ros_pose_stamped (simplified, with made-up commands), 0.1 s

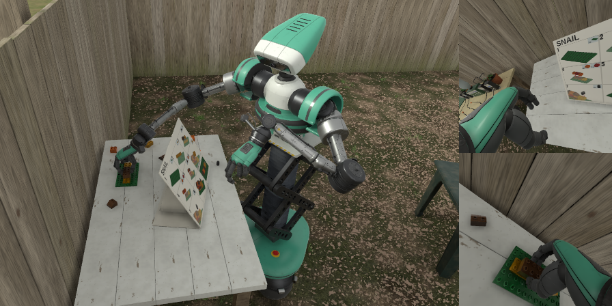R 662 -342 43, 0 0 -100, 86 -51 0, 26, tips 15 26 124, 24 66 125, 6 67 125, -10 42 56, -22 41 51. L 462 192 264, 0 0 -100, -100 0 0, 53, tips 15 -13 124, 24 -81 126, 6 -81 125, -10 -40 66, -21 -39 60. Base. Camera 1129 892 1001, -55 -63 -55, -77 63 5
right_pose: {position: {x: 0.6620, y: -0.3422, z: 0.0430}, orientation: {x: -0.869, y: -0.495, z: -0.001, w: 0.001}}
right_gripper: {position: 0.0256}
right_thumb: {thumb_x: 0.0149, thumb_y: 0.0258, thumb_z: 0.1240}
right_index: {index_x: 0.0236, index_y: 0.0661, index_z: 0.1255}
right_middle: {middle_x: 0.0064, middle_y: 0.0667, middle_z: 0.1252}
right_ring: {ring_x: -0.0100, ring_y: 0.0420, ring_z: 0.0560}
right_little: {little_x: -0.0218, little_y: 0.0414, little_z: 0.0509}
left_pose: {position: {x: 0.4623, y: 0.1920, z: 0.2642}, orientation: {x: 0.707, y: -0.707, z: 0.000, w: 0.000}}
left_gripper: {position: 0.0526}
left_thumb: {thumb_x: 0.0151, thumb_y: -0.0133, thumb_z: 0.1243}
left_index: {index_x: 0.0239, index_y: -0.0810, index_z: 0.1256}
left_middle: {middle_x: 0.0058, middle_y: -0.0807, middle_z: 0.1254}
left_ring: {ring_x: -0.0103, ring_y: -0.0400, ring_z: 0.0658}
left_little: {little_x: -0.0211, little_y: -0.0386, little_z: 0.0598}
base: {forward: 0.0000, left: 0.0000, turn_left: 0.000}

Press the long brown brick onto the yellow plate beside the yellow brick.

right_pose: {position: {x: 0.6622, y: -0.3423, z: 0.0396}, orientation: {x: -0.871, y: -0.491, z: -0.001, w: 0.001}}
right_gripper: {position: 0.0111}
right_thumb: {thumb_x: 0.0178, thumb_y: 0.0556, thumb_z: 0.1135}
right_index: {index_x: 0.0215, index_y: 0.0496, index_z: 0.1203}
right_middle: {middle_x: 0.0052, middle_y: 0.0522, middle_z: 0.1197}
right_ring: {ring_x: -0.0105, ring_y: 0.0415, ring_z: 0.0566}
right_little: {little_x: -0.0214, little_y: 0.0414, little_z: 0.0508}
left_gripper: {position: 0.0525}
left_thumb: {thumb_x: 0.0148, thumb_y: -0.0131, thumb_z: 0.1243}
left_index: {index_x: 0.0239, index_y: -0.0812, index_z: 0.1256}
left_middle: {middle_x: 0.0058, middle_y: -0.0805, middle_z: 0.1253}
left_ring: {ring_x: -0.0103, ring_y: -0.0401, ring_z: 0.0656}
left_little: {little_x: -0.0208, little_y: -0.0386, little_z: 0.0597}
